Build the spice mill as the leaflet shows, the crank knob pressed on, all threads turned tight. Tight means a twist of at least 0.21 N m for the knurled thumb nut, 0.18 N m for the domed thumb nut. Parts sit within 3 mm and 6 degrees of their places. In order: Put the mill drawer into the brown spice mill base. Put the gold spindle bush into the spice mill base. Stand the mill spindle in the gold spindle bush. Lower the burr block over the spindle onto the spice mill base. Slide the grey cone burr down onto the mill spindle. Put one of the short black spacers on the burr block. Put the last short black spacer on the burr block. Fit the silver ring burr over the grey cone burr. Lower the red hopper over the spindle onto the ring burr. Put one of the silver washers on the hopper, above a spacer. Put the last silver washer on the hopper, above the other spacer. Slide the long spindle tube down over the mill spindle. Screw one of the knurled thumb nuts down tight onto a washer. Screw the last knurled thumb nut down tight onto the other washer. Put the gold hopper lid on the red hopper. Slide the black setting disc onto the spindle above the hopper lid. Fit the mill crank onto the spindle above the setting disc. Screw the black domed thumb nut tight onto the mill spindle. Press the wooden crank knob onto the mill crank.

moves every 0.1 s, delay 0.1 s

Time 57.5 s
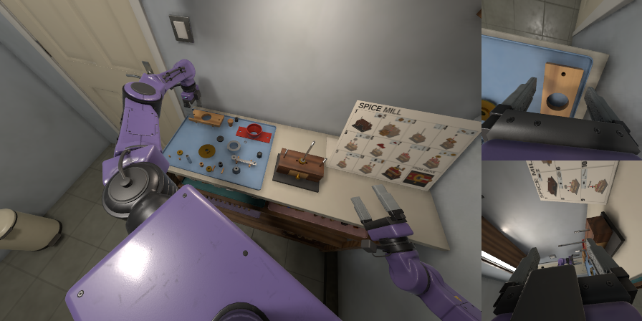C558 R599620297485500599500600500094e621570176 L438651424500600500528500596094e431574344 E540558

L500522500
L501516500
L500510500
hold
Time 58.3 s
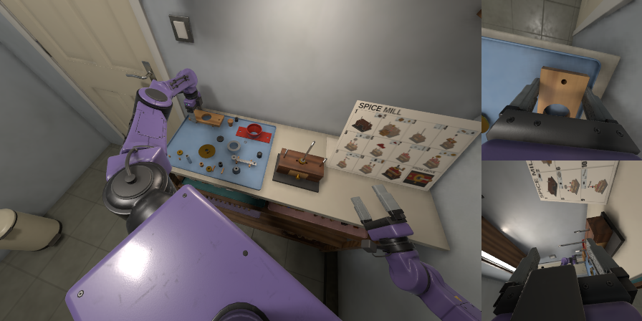C558 R599619297485500599500600500094e621570176 L438660424500600500528500596079e436578345 E540558

L500499500500500500490
L500493500500500500490e494497497
L501485499e488493496
L505473496
L512463490
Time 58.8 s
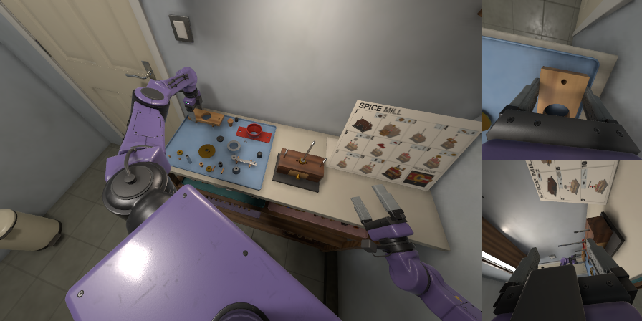C558 R599619297485500599500600500094e621570175 L438657424500600500528500596079e434578344 E540558

L526460480
L540462470
L552467463
L558470459
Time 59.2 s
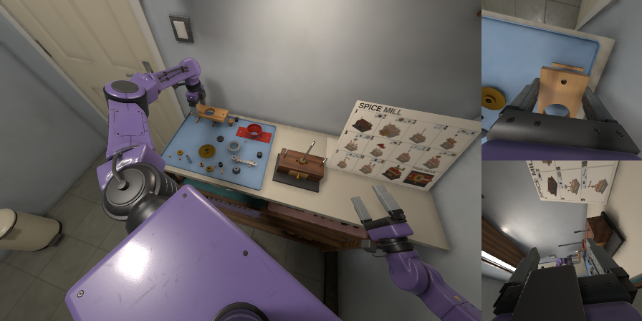C558 R599619297485500599500600500094e621570176 L448644418500600501528499596079e424570340 E540558

L561471457
L561471455
L561471455e500494500
L561471455e506493503
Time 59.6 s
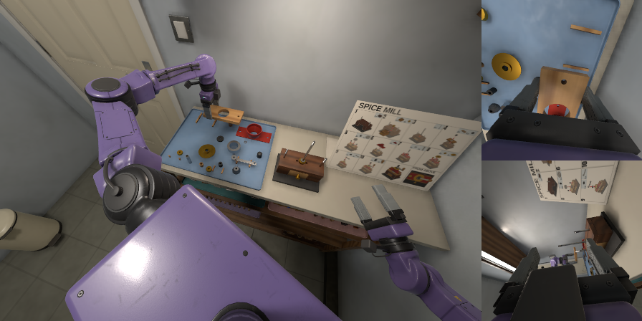C558 R599620297485500599500600500094e621570176 L471633402499600501528499596079e418566337 E540558

L561472456e510492505
L561472456
L562472456
L561472455
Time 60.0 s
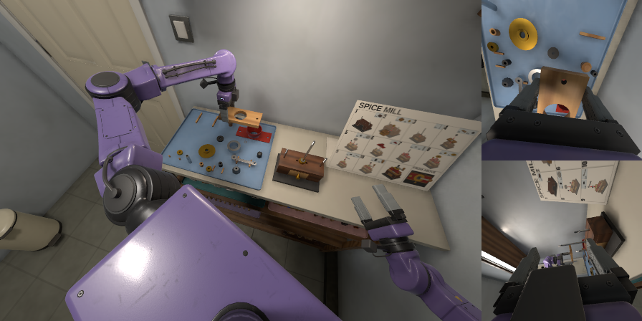C558 R599619297485500599500600500094e621570176 L489625389500600501528499596079e421563338 E540558

L561471455
L561471456e534480510
L561471456e538479509
L561472456e544479508
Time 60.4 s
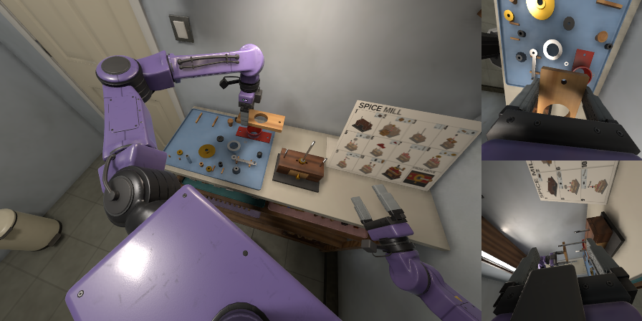C558 R599619297485500599500600500094e621570176 L509615374499600500528500596079e430556342 E540558

L561472456
L560472456
L560471457
L559472457e553477494
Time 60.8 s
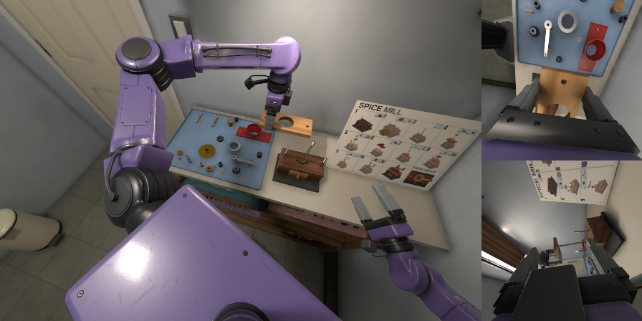C558 R599619297485500599500600500094e621570176 L530605359499600500528500596079e446548344 E540558

L555478460e550483493
L547488466e544490493
L533506477
L519524487
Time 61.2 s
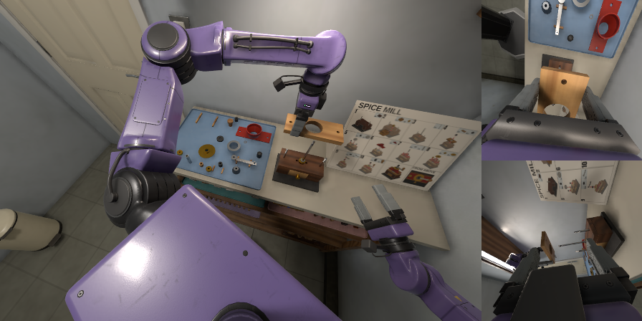C558 R599619297485500599500600500094e621570176 L548599346499600500528500596079e463541342 E540558

L508539495
L502548498e504522508
L500552500
L500551500
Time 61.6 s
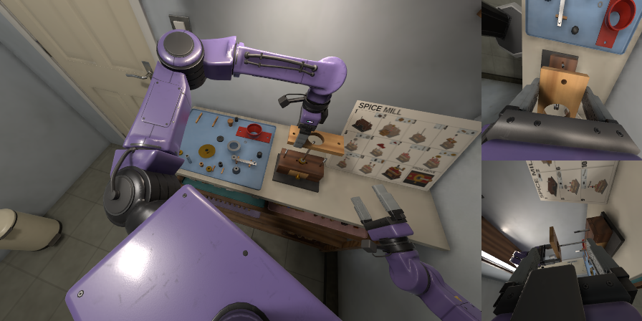C558 R599619297485500599500600500094e621570176 L552612344499600500528500596079e469545342 E540558

L500542500
L500529499
L499516500
hold
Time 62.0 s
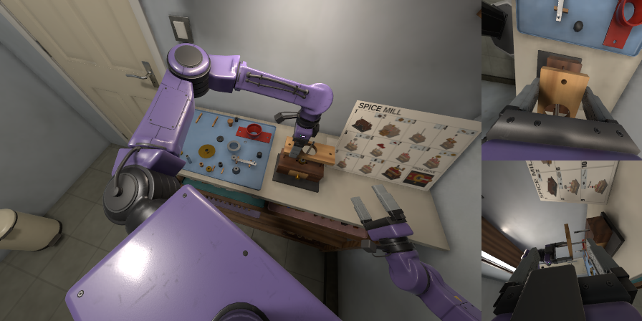C558 R599620297485500599500600500094e621570176 L552626344500600500528500596079e470552344 E540558

hold
hold
L500500499
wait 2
L500500500
L500501500
L500503500
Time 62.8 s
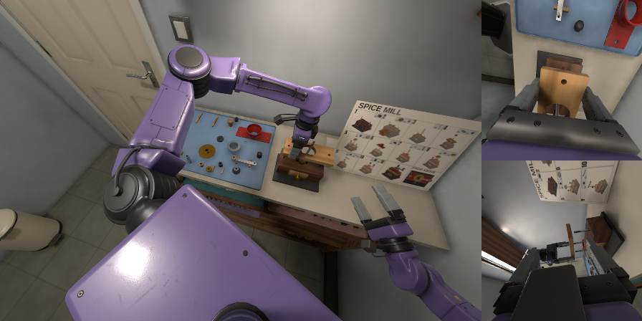C558 R599620297485500599500600500094e621570176 L552627344500600500528500596079e470552345 E540558

L500505500
L500506500
L500506500e500505501
L500505500e500505501
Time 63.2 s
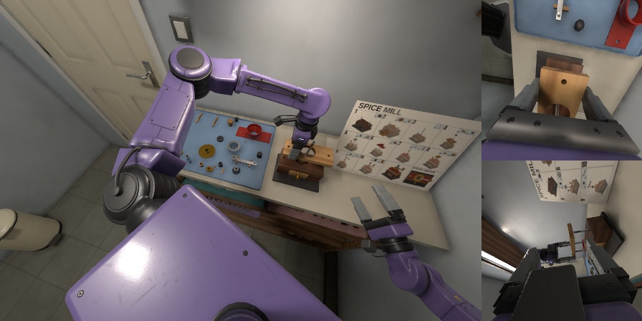C558 R599620297485500599500600500094e621570176 L552628344500600500528500596079e471553345 E540558

L500504500e500505501
L500503500
hold
hold
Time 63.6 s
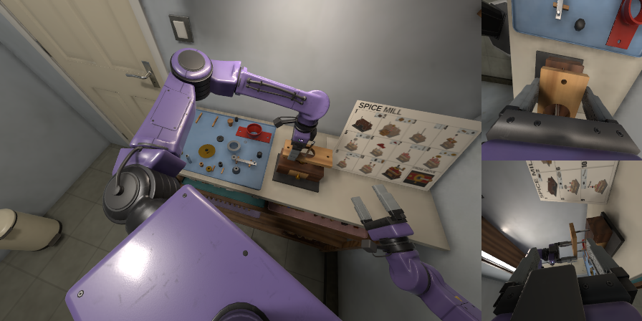C558 R599619297485500599500600500094e621570176 L552630344500600500528500596079e471554345 E540558

hold
L500504499
L500510500
L500520500
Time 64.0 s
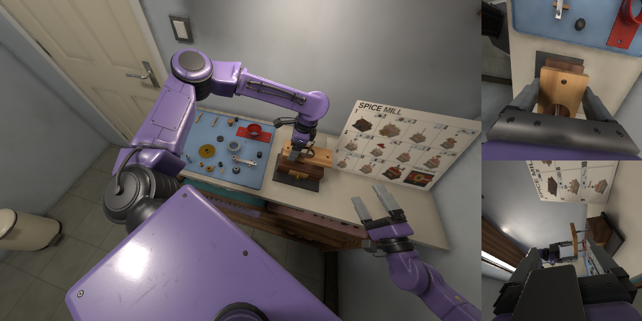C558 R599619297485500599500600500094e621570176 L552631344500600500528500596079e471555345 E540558

L500527500
L500529500
L499527500e502515502
L500519500
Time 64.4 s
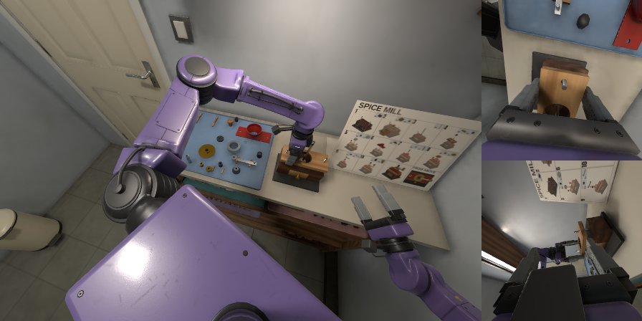C558 R599619297485500599500600500094e621570176 L552641344500600500528500596079e473559345 E540558

L499512500
hold
hold
L500500499
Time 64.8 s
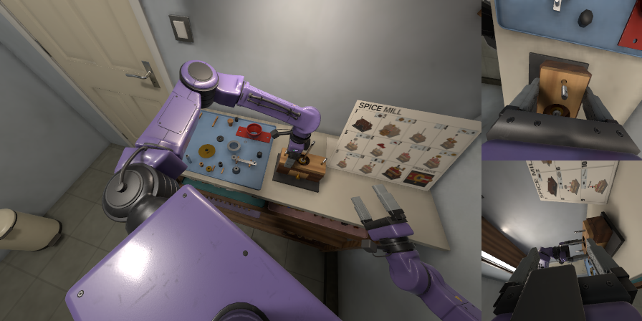C558 R599619297485500599500600500094e621570176 L552644344500600500528500596079e473561346 E540558

hold
hold
L500500500500500500510
L500500500500500500508
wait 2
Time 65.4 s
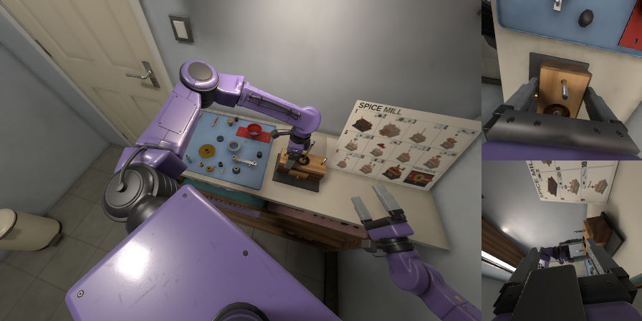C558 R599619297485500599500600500094e621570176 L552644344500600500528500596087e473561346 E540558

L500496500
L500490500
L500479500
L499467500
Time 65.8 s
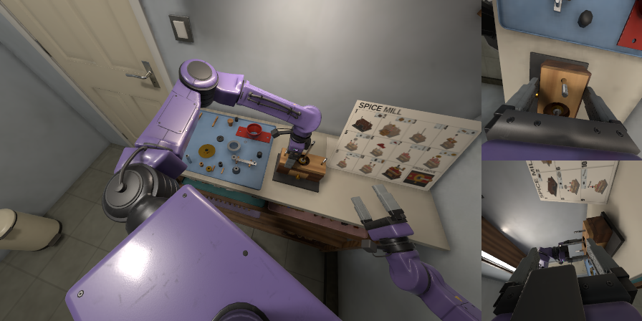C558 R599619297485500599500600500094e621570176 L552642344500600500528500596087e473560346 E540558

L493462499500502502500e490482499
L482468498501504504500e486485500
L465485497503509508497
L448504496505513512500
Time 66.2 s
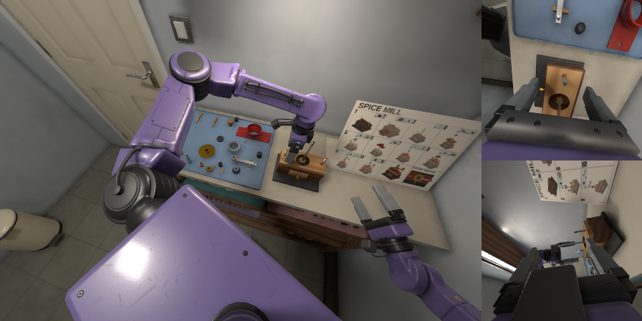C558 R599620297485500599500600500094e621570176 L549631344498600501531500595087e470555345 E540558

L436518496506516516489
L429526495508518517500e472502503
L427528495509518517485e470506503
L426529495510519517500
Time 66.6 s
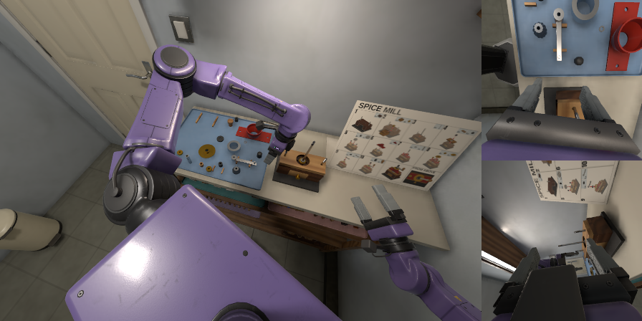C558 R599620297485500599500600500094e621570176 L528637342482598511548499588061e461553346 E540558

L428529495510519516493
L430528496511518515500
L440523496510516513500e479509500
L455517497508512510500
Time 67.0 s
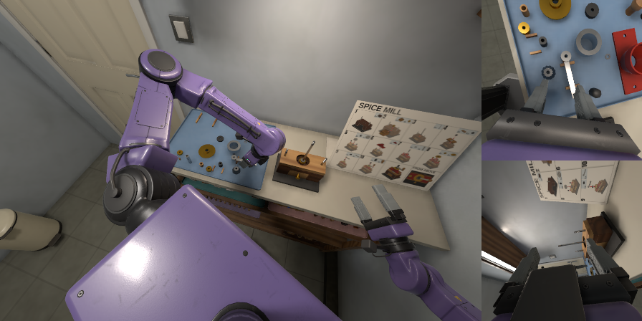C558 R599619297485500599500600500094e621570176 L503646341469591528566500575052e451555346 E540558

L472511498505507506500
L485506499503504503500
hold
L498501500
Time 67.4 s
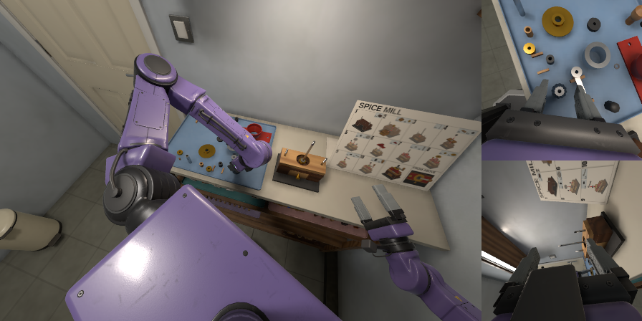C558 R599619297485500599500600500094e621570176 L494650340466587536572500569052e446558346 E540558

hold
hold
L500506500
L500514500
L500524500
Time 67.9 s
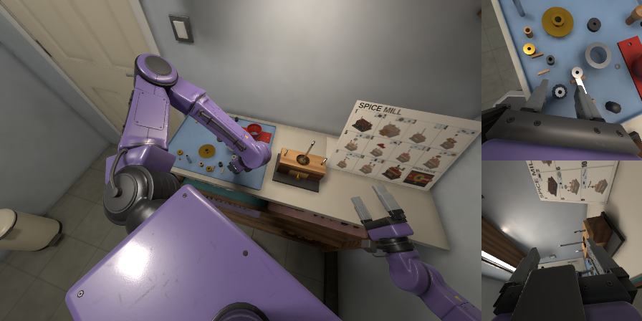C558 R599619297485500599500600500094e621570176 L494651340466587536573500569052e446558346 E540558

L500529500
L500525500500499500500e509514503
L500518501e505511502
hold
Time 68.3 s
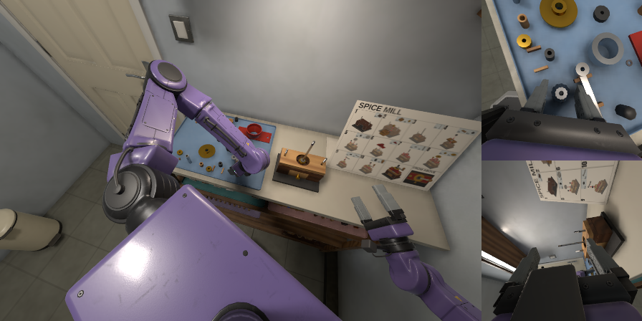C558 R599619297485500599500600500094e621570176 L493660340465586536572500569052e450562347 E540558

hold
hold
L500500499500500500460
L500500500500500500460
